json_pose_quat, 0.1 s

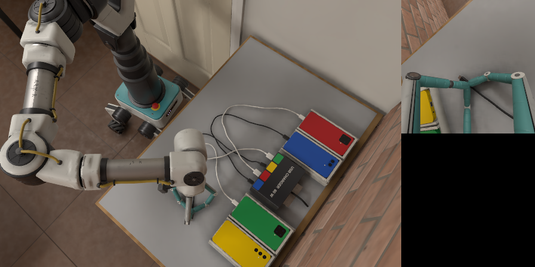R 588 -432 -16, 19 -42 -89, -36 81 -47, 0, tips 0 -3 164, 8 2 166, -8 2 166. Camera 718 -478 955, -24 28 -93, 85 52 -6
{"arm": {"position": [0.588, -0.432, -0.016], "rotation": [0.052, -0.201, 0.950, -0.234], "gripper": 0.000, "thumb": [0.000, -0.003, 0.164], "index": [0.008, 0.002, 0.166], "middle": [-0.008, 0.002, 0.166]}}

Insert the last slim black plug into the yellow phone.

{"arm": {"position": [0.589, -0.434, -0.012], "rotation": [0.053, -0.201, 0.949, -0.238], "thumb": [0.000, 0.002, 0.162], "index": [-0.002, -0.001, 0.161], "middle": [0.002, -0.002, 0.161]}}
